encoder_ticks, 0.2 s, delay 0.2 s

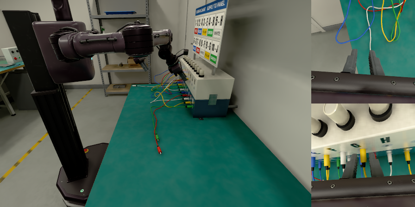R joints 96 42 -95 98 -62 -26 165, 641 -150 170, 63 5 -78, -31 -90 -30, 23. L joints 88 78 -91 116 -53 -1 89, 520 255 139, 45 -35 -82, -62 -79 0, 23. Torso joints 637. Base. Camera 189 -916 449, 29 84 -46, 94 -34 -2
3137,2521,966,3159,1340,1750,3930,23,3048,2939,1018,3368,1450,2034,3057,23,637,0,0,2048

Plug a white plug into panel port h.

3147,2579,1018,3294,1242,1738,4011,23,3057,2928,1010,3285,1411,2215,2795,23,636,0,0,2048
